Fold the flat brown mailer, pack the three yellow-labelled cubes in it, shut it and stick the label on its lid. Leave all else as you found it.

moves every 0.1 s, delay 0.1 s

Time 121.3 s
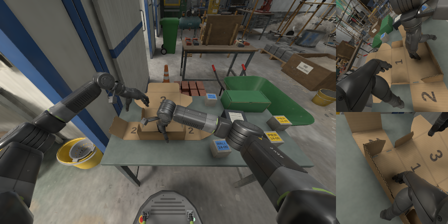C547 R493642334517592465462539584096t516491623i521606624m504604625r488607622l471605602e568591304 L456613363497600509407500462096t515512623i521396625m504394625r487393622l472396603e392579290 E500545

Lt499516493
hold
Lt499509495
hold
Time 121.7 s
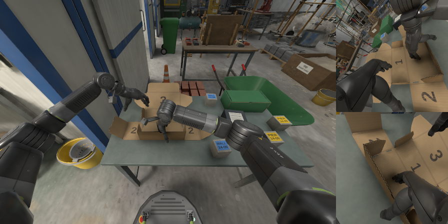C547 R493642334517592465462539584096t516491623i521606624m504604625r488607622l471605602e568591304 L456613363497600509407500462096t514527616i521396625m504394625r487393622l472396602e392579290 E500545

hold
hold
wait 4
L500502502
hold
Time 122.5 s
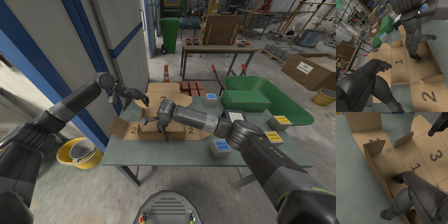C547 R493642334517592465462539584096t516491623i521606624m504604625r488607622l471605602e568591304 L456613363497600509407500462096t513529615i521396625m504394625r487393622l472396602e392579290 E500545

L500502502
hold
Rt499501500
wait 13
L501501500496494498500
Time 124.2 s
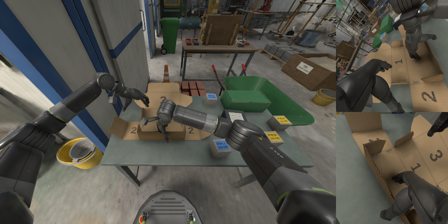C547 R493642334517592465462539584096t516492623i521606624m504604625r488607622l471605602e568591304 L456614364497600509407500462096t513529615i521396625m504394625r487393622l472396602e392579290 E500545

Rm502524494 L502501498493488495500
L502501497491484493500
L502500496491484493500e494500495
L502500496490484493500e494499495
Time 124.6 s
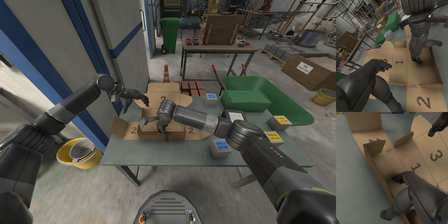C547 R493642334517592465462539584096t516492623i521606624m504604625r488607622l471605602e568591304 L457614362504600498416502446096t513529615i521396625m504394625r487393622l472396602e391580289 E500545

L502500496490484493500
L502501497491484493500
L502501497491484493500
L502502497491484492500
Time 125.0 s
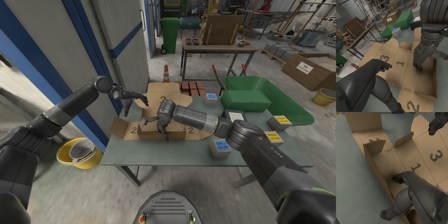C547 R493642334517592465462539584096t516492623i521606624m504604625r488607622l471605602e568591304 L458614359517598487432502427096t513529615i521396625m504394625r487393622l472396602e389580287 E500545

Rm503524495 L503502497491485492500
L502503498491485493500
L503504499492484493500
L503505502492484492500
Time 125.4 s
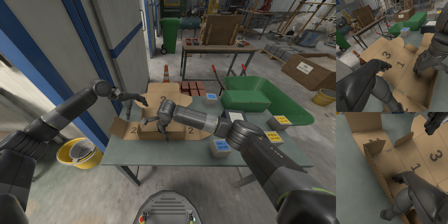C547 R493642334517592465462539584096t516492623i521606624m504604625r488607622l471605602e568591304 L460615357530593481449499414096t513529615i521396625m504394625r487393622l472396602e388582284 E500545

L504507503493484492500
L505511508494484491500
L506515512495484491500
L508520517496484491500
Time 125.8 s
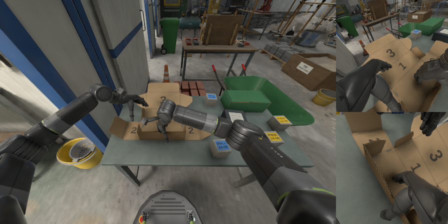C547 R493642335517592465462539584096t516492623i521606624m504604625r488607622l471605602e568591304 L462618360544588482466497406096t513529615i521396625m504394625r487393622l472396602e388585282 E500545

L509523521498483491500
L509524523499483490500
L509524522499484490500e510515501
L508522519499485491500
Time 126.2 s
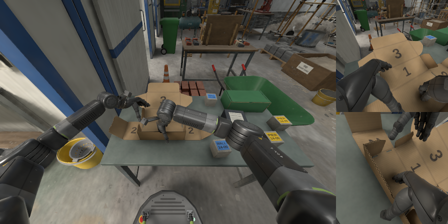C547 R493642334517592465462539584096t516492623i521606624m504604625r488607622l471605602e568591304 L466626368558581491488498401096t513529615i521396625m504394625r487393622l472396602e392592282 E500545

L507521513499487493500
L504516503499492496500
L502511493
L500501488499499500500
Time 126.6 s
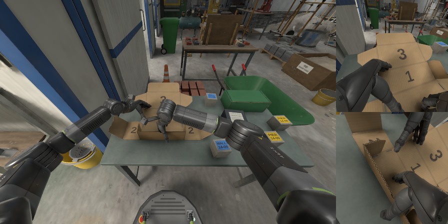C547 R493641334517592465462539584096t516492623i521606624m504604625r488607622l471605602e568591304 L468632369564577498500497400096t513529615i521396625m504394625r488392621l472395602e393595281 E500545

L501495487498500500500
L501490484496500500500
L501488481495500500500r499504501
Rm502524494 L501489478494500500500l500499500
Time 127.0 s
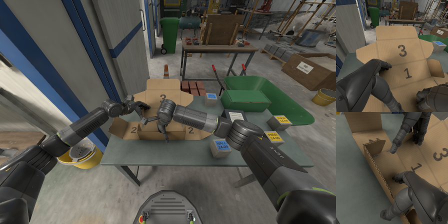C547 R493641334517592465462539584096t516492623i521606624m504604625r488607622l471605602e568591304 L468627362564577495500494400096t513529615i521396625m504394625r489390620l471395602e389594278 E500545

L502491477495501500500
L502494475495501500500
L502496474r499503502l501500500
L502500474
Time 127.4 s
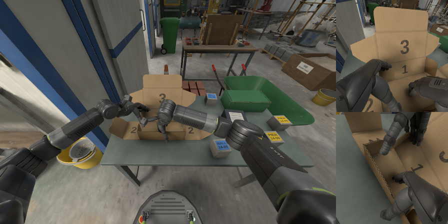C547 R493641334517592465462539584096t516492623i521606624m504604625r488607622l471605602e568591304 L468624354564577492500490400096t513529615i521396625m504394625r489391620l471395602e385592274 E500545

L502504474
L501507480500500499500
L501509486502500499500l501502501
L501511492505500500500r498501500
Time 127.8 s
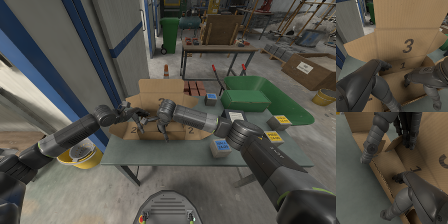C547 R493641334517592465462539584096t516492623i521606624m504605625r488607622l471605602e568591304 L468625346564577494500493400096t513529615i521396625m504394625r490392621l471394601e382593269 E500545

L501511496508500500500
L501512498509500500500r497500500
L500512498509500499500
hold
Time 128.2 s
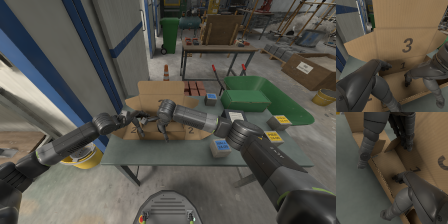C547 R493641335517592465462539584096t516492623i521606624m504605625r488607622l471605602e568591304 L469628345564577505500506400096t513529615i521396625m504394625r490390620l470394601e381595264 E500545

Lr497502501l502503502
hold
Rm503523495
Ll501502501
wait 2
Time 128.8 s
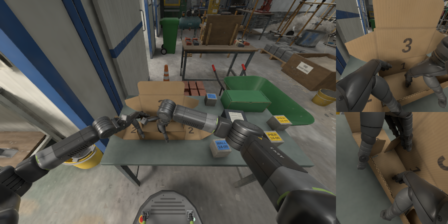C547 R493641335517592465462539584096t516492623i521606624m504605625r488607622l471605602e568591304 L468628345564577507500509400096t513529615i521396625m504394625r491391621l471396602e381596263 E500545

Ll502500500
hold
Rm503522495
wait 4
R502499496 Lr498502501
R503485495495498499500t500500501e503490504 Lr499501500l501500500
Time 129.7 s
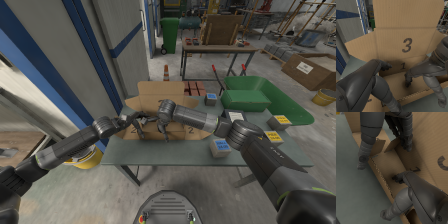C547 R493641335518592465462539584096t516492623i521606624m504605625r488607622l471605602e568591304 L468629345564577507500509400096t513529615i521396625m504394625r491391621l471395602e381596263 E500545

R505469498500497502500m502519496 Lr499500500l500501500
R509456503506495504500t500498501m499495502 Lm500499500r499500500l500501500
R514450507511494507500t500497500m498485505 Ll500501501
R518451508513493507500t500497499m498485504 L501504499499500500500l500497499
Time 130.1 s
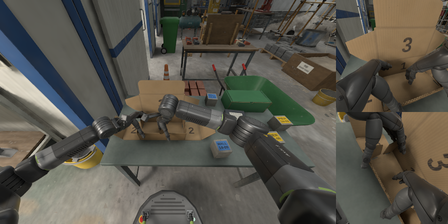C547 R496629333516594469457535583096t515490624i521606624m506621623r488607622l471605602e575585304 L469629344564577506500508400096t515530615i521396625m505393625r493390620l470394601e381596262 E500545

R524457507512491507500m499489502 L501505499500500500500
R531466505509489506500t500499500 L501506499502500499500r498502501l501503502
R542478502505486504500 L501507499505500499500t497499500r497502501
R550487499503484503500 L500509498507500500500l502503502
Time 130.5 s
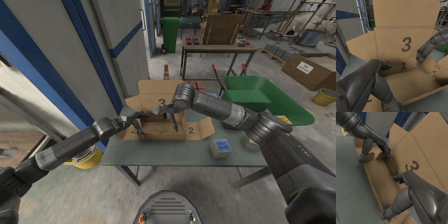C547 R505614337510598485444518581096t515488623i521606624m504607626r488607622l471605602e590580301 L469629344564576508500511401096t516530615i521396625m505393625r492389620l470393601e381597261 E500545

R555494497501482502500e551491472 L500510498508500500500t495499500r497502501l502503502
R556495497501482501500 L500510497509500500500t497499501r497503502e501509488
R557494498501482501500 L500510498509500499500
R552494498500483501500 L500510498509500499500t498500500l503503501
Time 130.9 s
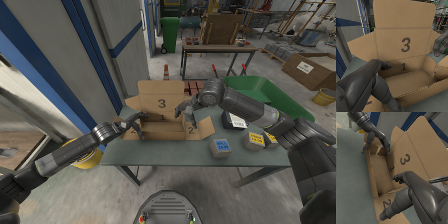C547 R526610336511599491426514566096t515488623i521606624m504607626r488607622l471605602e609576289 L468631344563575518500523403096t514527616i521396625m505393625r492390620l470395602e381600256 E500545

R535496499500489500500 L500508499t496503498r497503501l503502501
L500506499t496503497l503502501
R501500500 Lr497503501l504503502
Lt497503498l504502501
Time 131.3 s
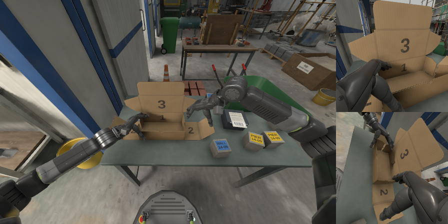C547 R538609336511599493418514556096t515488623i521606624m504607626r488607622l471605602e614575284 L468632343564574523500530405096t513528615i521396625m505393625r491391621l470395602e381602254 E500545

hold
Lt499501499l504501500
Lt501502498r496502501
R500501500 Lt501502498l504500500
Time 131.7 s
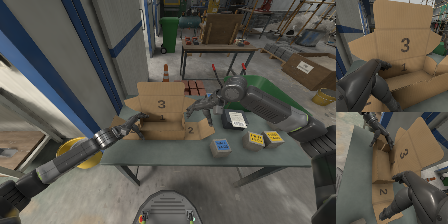C547 R538609336512599492418514556096t515488623i521606624m504607626r488607622l471605602e615575284 L468632343564573523500530405096t511529615i521396625m505393625r492391621l470396603e382602254 E500545

hold
Lt501500500r495502501l504499499
Lt498499500l504499499
Lt501499500
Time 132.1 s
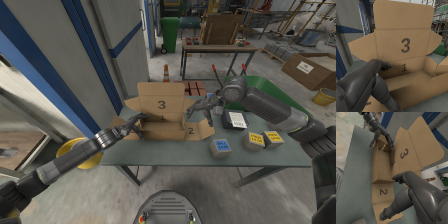C547 R538610336512599492418514556096t515488623i521606624m504607626r488607622l471605602e615575284 L468632343564573523500530405096t514530613i521396625m505393625r492391621l470396602e382603254 E500545

Lt500499500
Lt503500501
Rt505503501i501502499 Lt499499501r495502500l504499499
Rt532521502i502509496m500508499r500503499 Lt501500500
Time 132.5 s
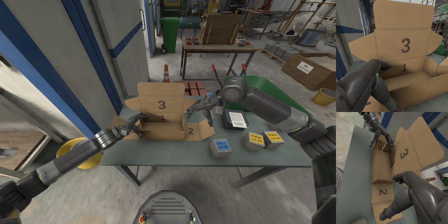C547 R538610336512599492418514556096t515488623i521606624m504607626r488607622l471605602e615575284 L468632343564573523500530405096t515530614i521396625m505393625r492391621l470395602e382603253 E500545

Rt555552490i504525486m500519495r498512495l498504497 Ll504498499
Rt552578470i505535476m500532487r497527486l494510493 Lr495501501
Rt516587454i504528477m500535480r496530481l490517485
Rt484566461i502515485m500520488r497519486l491516484 Lt500499500r495502502l505500500
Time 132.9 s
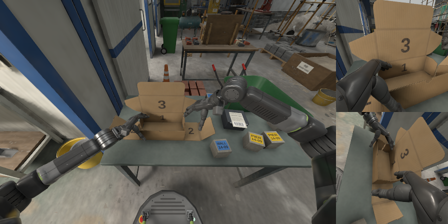C547 R538610336512599492418514556067t579553604i525635606m504635617r485628612l468611598e615575284 L468632343564573523500530405096t517530614i521396625m505393625r491390620l470393601e382603253 E500545

Rt476535480i501505494m500510492r498509492l495508491 Lt499499500
Rt486512494m500505494r499505494 Lt500500501
Rt494504499l499502497 Lt497500500l505501500
Ri500501499 Lt499500500r495504502
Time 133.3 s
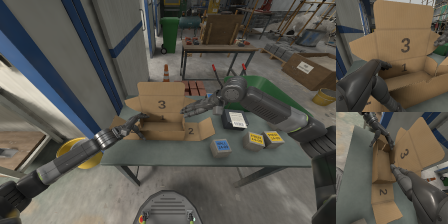C547 R538610336512599492418514556029t558603575i526641600m504652604r483643599l461621588e615575284 L468632343564573523500530405096t517529615i521396625m505393625r491389620l470394601e382603253 E500545

Rt498501499i500501499r500501499 Lr495505502
Ri500501498 Ll505500500
Ri500501498 Lt501500500l505499499
R506499500499499499500 Lt499500500r494503501
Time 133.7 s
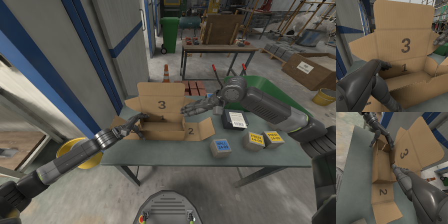C547 R538610336512599492418514556028t555604574i526641600m504653602r483645597l461621588e615575284 L468632343564573524500531405096t516529614i521396625m505393625r491391621l470395602e382603253 E500545

R524498500497498495500i500503496 Lt501500500
R542497500495497492500 Lt499500500l506500500
R552497499494496490500 Lt501500500l506501500
R554497499493495489500 Lt498500500l506501500
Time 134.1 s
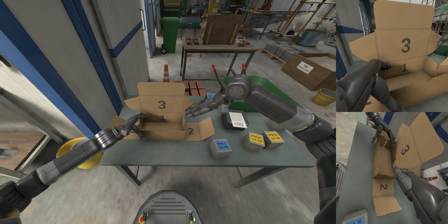C547 R549609335519597488418522553028t555604574i526640601m504653602r483645597l461621588e619572280 L468632343564573524500531405096t517529614i521396625m505393625r491391621l470394601e382603253 E500545

R554497499493495488500 Lt499500500
R553497499493495489500 Lt500501500
R552498499494496489500 Lt499500500
R551500499494496490500 Ll506499499
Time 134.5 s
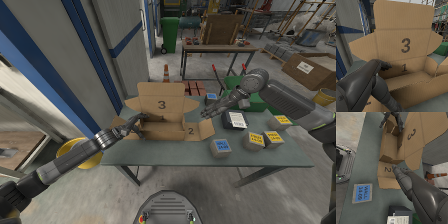C547 R573608335536591481420541543028t555604574i526640601m504653602r483645597l461621588e623568276 L468632343564573524500531405096t517530614i521396625m505393625r491391621l470395602e382603253 E500545

R548509499495497491500 Lt501500500
R543519500497497494500e508496488 Lt501500500
R535532500e508502485 Lt499500500
R525541501500497500500 Lt499500500l507500500
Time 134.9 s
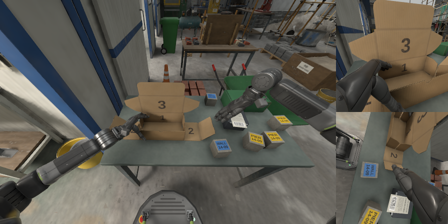C547 R589612334544587478422549538028t555604574i526640601m504653602r483645597l461621588e626567271 L468632343564573524500531405096t517530614i521396625m505393625r491391621l470394601e382603253 E500545

R511547502501496503500
R498545504502494505500 Ll507500500
R486538505503493506500
R479531505503493507500 Lt500499500r494502501l507500500
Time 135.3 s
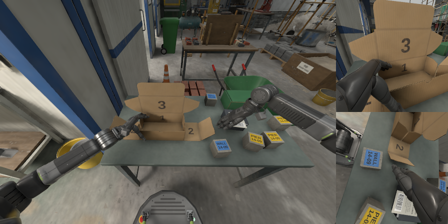C547 R593630335542589482418545534028t555604574i526640601m504653602r483645597l461621588e625573269 L468633343564573524500531405096t516530614i521396625m505393625r491391621l471394601e381603253 E500545

R476527505503493508500 Ll507501500
R476526506503493508500 Ll507501500
R477523506503493508500 Lt500500501l507500500
R476518507503492508500 Lt498500500l507500500
